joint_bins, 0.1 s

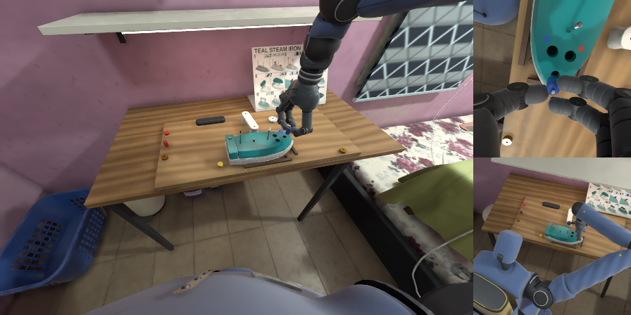R joints 133 40 -117 128 -71 25 149, 600 -173 119, 4 3 -100, 90 43 5, 4, tips 0 -16 159, 15 15 161, -15 6 158. Torso joints 465. Base. Head 3 48. Camera 133 -1 479, 67 3 -74, 5 -100 0

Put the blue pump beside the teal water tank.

127 126 130 130 130 127 133 0 128 128 128 128 128 128 128 128 128 127 128 128 128 128 128
